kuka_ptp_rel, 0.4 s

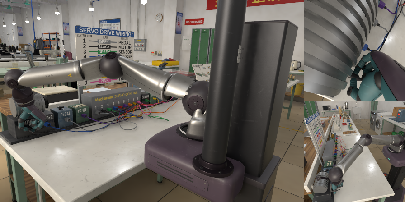R joints -11 77 60 42 106 -88 -36, 679 282 41, 16 36 -92, -4 -93 -37, 2, tips 18 34 106, 19 57 107, 7 45 63, -10 43 55, -22 42 51. Torso joints 640. Base. Camera -226 572 403, 63 -74 -25, -76 -65 4

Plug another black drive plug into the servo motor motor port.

PTP_REL {A1 -0.58, A2 0.52, A3 -0.08, A4 -1.73, A5 -0.07, A6 -0.20, A7 -0.98}
GRIP(0.0)
SET_thumb({thumb_x 0.4, thumb_y 2.0, thumb_z -1.1})
SET_index({index_x 0.9, index_y -2.2, index_z -1.6})
SET_ring({ring_x 0.1, ring_y -0.3, ring_z 1.3})
